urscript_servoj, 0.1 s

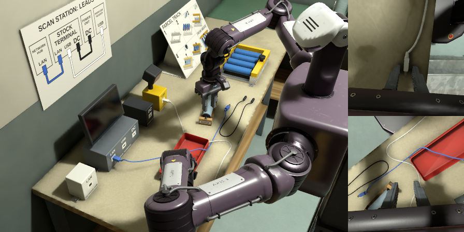R joints 117 48 -108 120 -84 17 9, 413 -190 183, 0 -1 -100, 49 87 -1, 31. L joints 100 58 -124 128 -66 -11 62, 334 223 16, 0 -1 -100, -100 8 0, 25. Torso joints 747. Base. Camera 54 849 1015, 34 -70 -63, -90 -44 0
servoj([2.0455, 0.8409, -1.8881, 2.0869, -1.4615, 0.2904, 0.1509]) # right
rq_move(184) # right
servoj([1.7438, 1.0125, -2.1678, 2.2411, -1.1483, -0.1979, 1.0792]) # left
rq_move(197) # left
set_torso([0.747])
set_base([0.000, 0.000, 0.0000])

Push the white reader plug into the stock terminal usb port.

servoj([2.0453, 0.8407, -1.8884, 2.0859, -1.4614, 0.2905, 0.1502]) # right
rq_move(255) # left
set_base([0.000, 0.000, -0.0001])
